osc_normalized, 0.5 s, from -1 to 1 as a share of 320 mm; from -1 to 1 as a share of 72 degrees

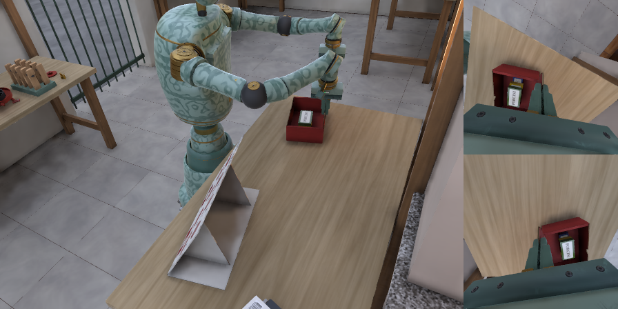R 587 -164 196, -1 9 -100, -100 1 1, 2. L 587 158 194, -1 -9 -100, 100 -1 -1, 2. Base. Camera 614 -1345 978, -26 72 -64, 96 26 -10

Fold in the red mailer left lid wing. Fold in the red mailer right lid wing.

[-0.047, 0.010, -0.001, -0.001, 0.002, -0.225, 1.00, -0.047, -0.007, 0.000, 0.000, -0.005, 0.223, 1.00, 0.000, 0.000, 0.000]
